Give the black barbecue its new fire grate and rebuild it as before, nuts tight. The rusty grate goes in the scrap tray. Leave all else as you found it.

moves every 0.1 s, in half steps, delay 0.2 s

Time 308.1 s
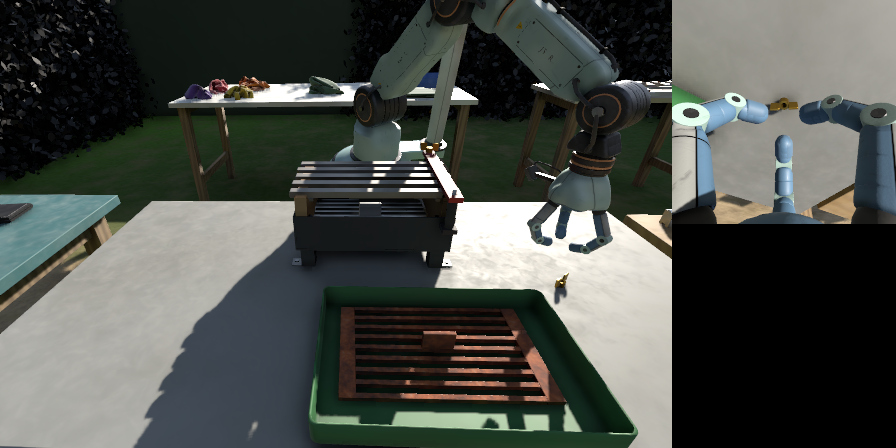C530 R606595385499600501600501505033t500475633i521512632m479512632e564488450

R503532492
R500516498
R500506500500500500500
hold
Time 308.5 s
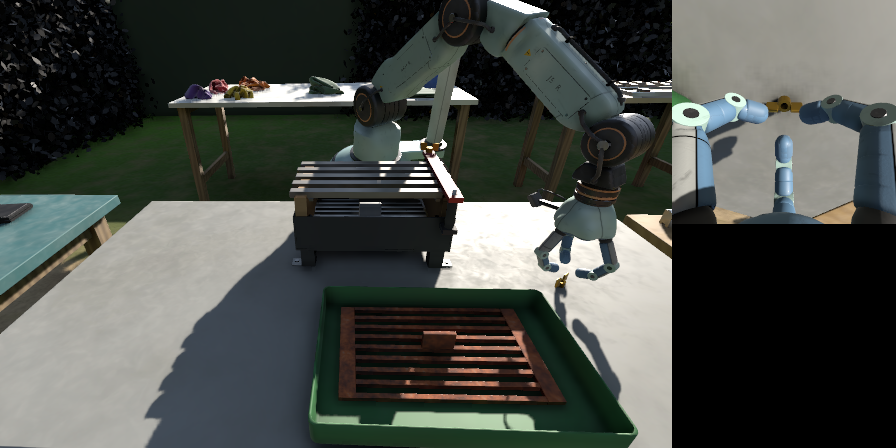C530 R608605382499600500599501510033t500475633i521512632m479512632e568497445

hold
R500508500500502500500
R500518500500504500500
R500528500
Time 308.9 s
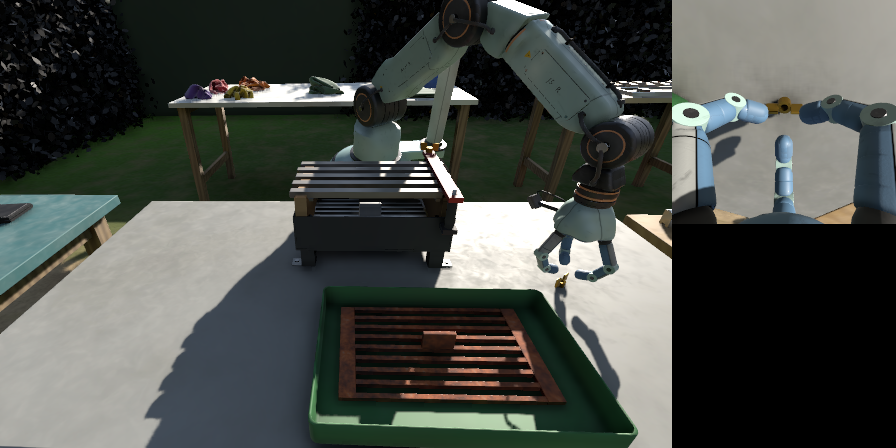C530 R608605382499600500599501511033t500475633i521512632m479512632e568497444

R500532500
R500528500
R500518500
R500508500
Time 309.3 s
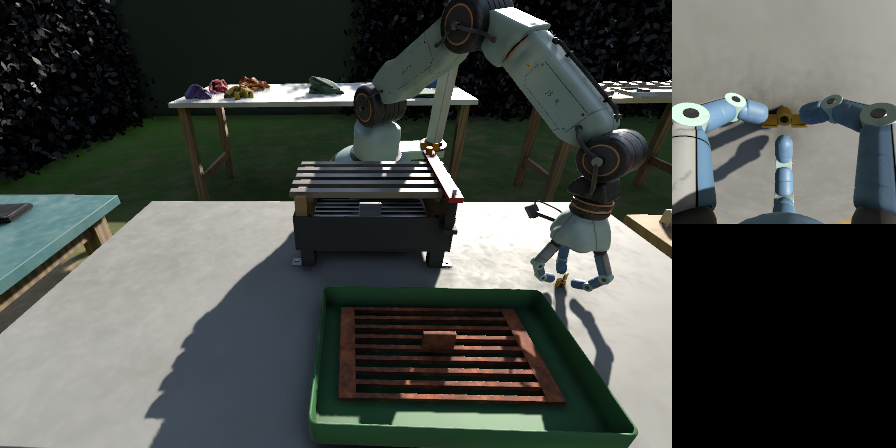C530 R608611382499600500600501509033t500475633i521512632m479512632e569500443

hold
hold
Rt500504500i496497500m504498500
hold
Rt500504500m504498500
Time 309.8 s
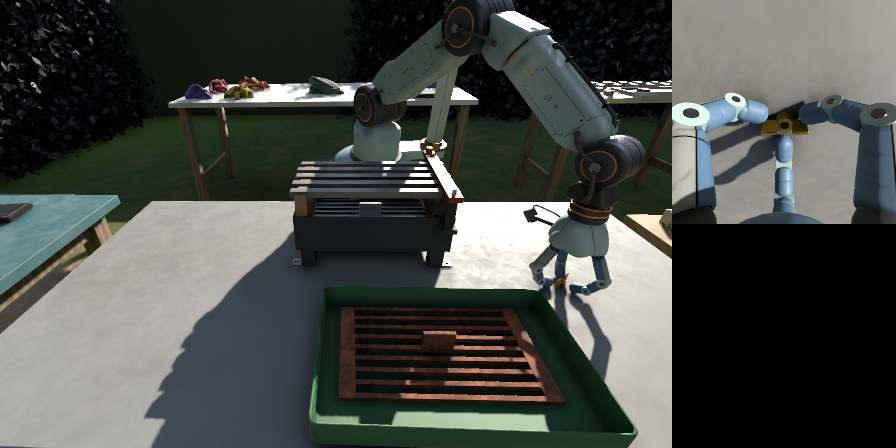C530 R608613382499600500600501509033t500475633i521512632m479512632e569501442

Rt500504500i496498500m504498500
Ri496498500m504498500
Rt500504500i496498500m504498500
Rt500504500i496498500m504497500
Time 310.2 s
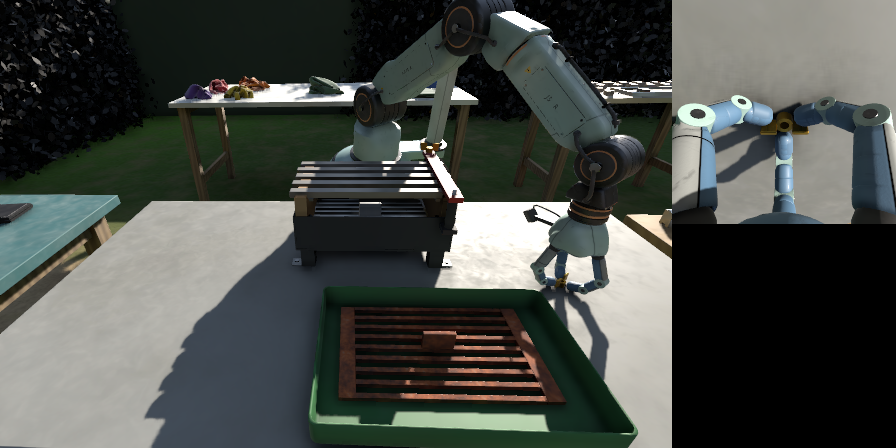C530 R608613382499600500600501509022t500480633i516509632m484509633e569501442

Rt500504500i496498500m504497500
Rt500504500i499500500m500500499
Rt500505500i501500500m500501500
R500502500t500505499
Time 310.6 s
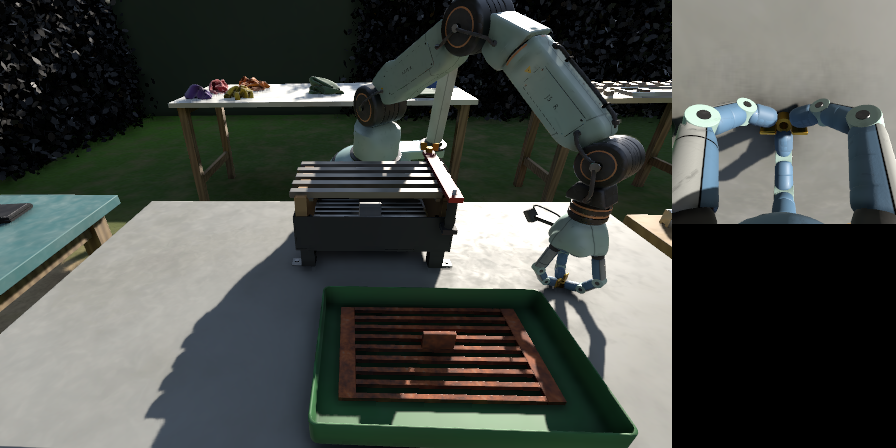C530 R608613382499600500600501509015t500484633i513507633m486507633e569501442

Rt500501499i497499499m503498499
Rt500502497i492496495m507495495
Rt500505496i488494493m511493492
Rt500506495i488494492m512493491
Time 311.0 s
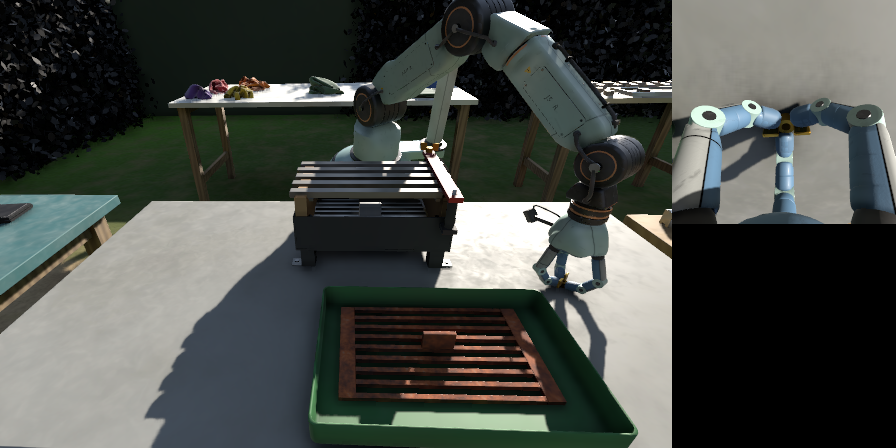C530 R608613382499600500600501509014t500488633i514507633m486509633e569501442

Rt500506496i489496493
hold
R500494500
R500488500
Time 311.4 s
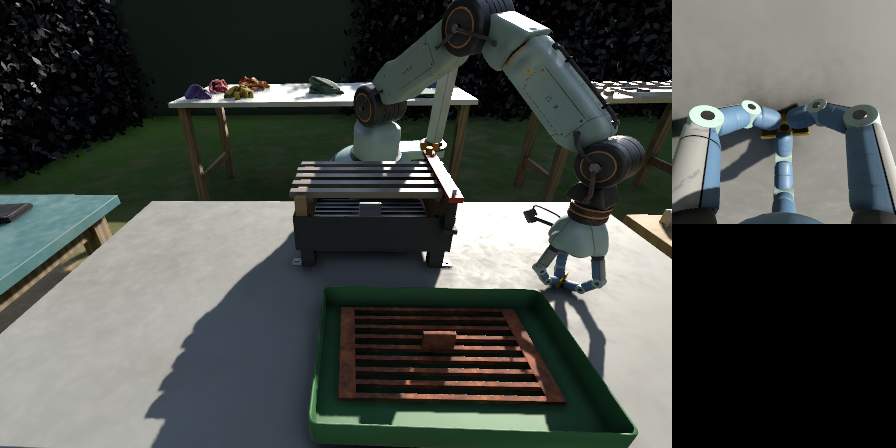C530 R608613382499600500600501509011t500488631i511505632m487507632e569501442

R500484500
R500482500
R500482500
R500486500
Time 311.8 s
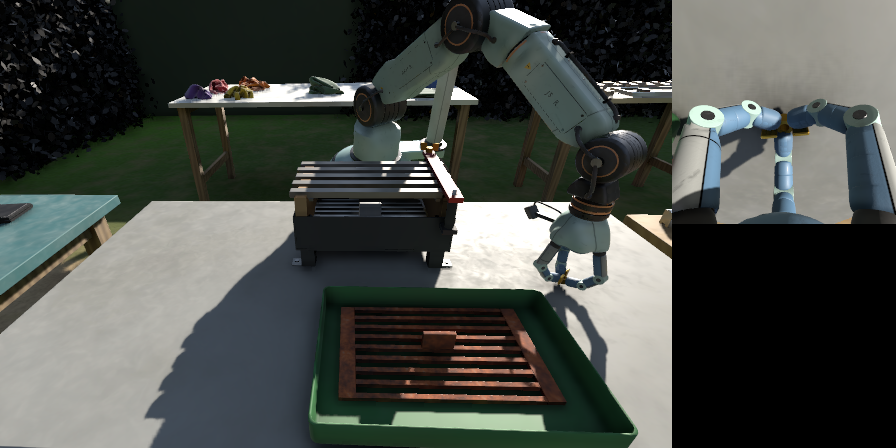C530 R608611382499600500600501509011t500488631i511505632m487507632e569500443

R500492500
hold
hold
hold
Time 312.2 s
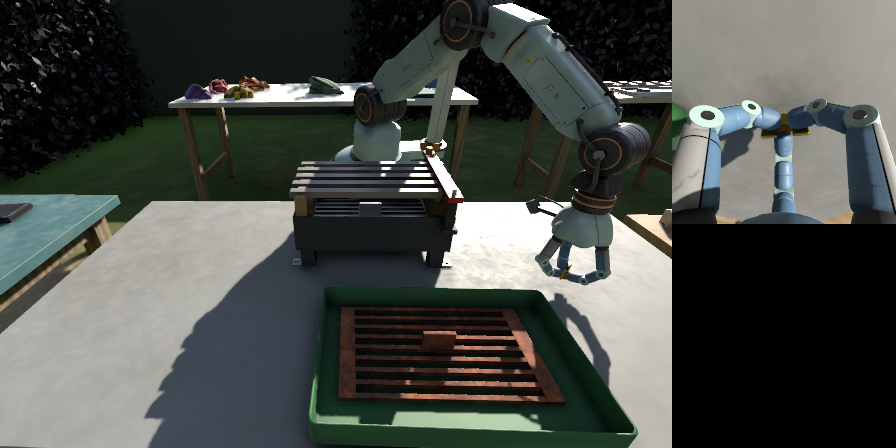C530 R608608382499600500600501509011t500488631i511505632m487507632e568499443

R498492502
R492482501
R484466502500502500500
R476448504
R465428507
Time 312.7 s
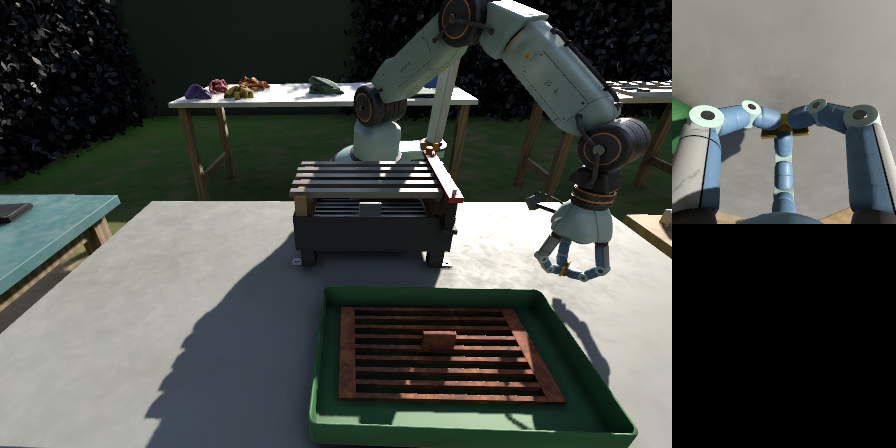C530 R607606382499600500600501509011t500488631i511505632m487507632e568497444

R453416510t500505497i489498493
R441414511
R429414511
R420418513500502500500
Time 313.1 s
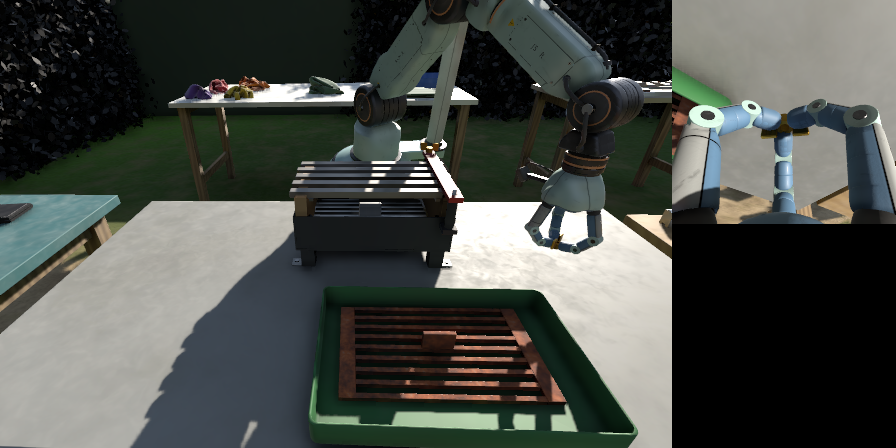C530 R598589383499600500600501508011t500488631i511506632m487507632e561488450

R418422514
R414424516502502502500
R412430516
R410438516
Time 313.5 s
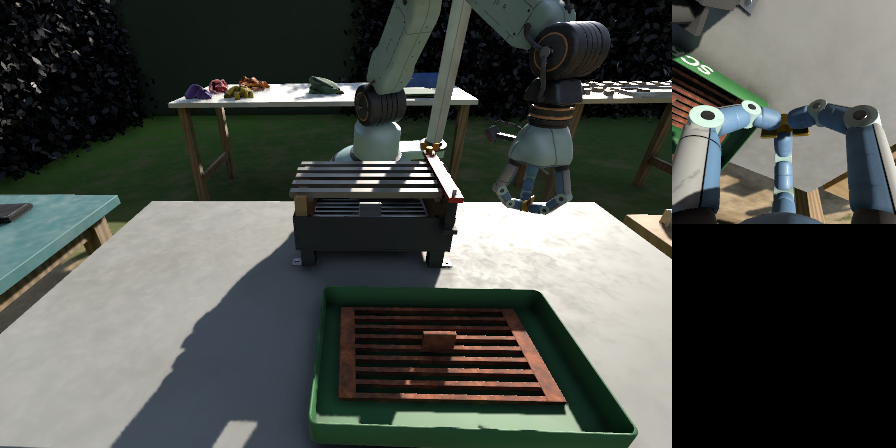C530 R581571386500600499600500507011t500488631i511506632m487507632e550475459

R414446516
R422462513500502500500
R435482510
R453508506
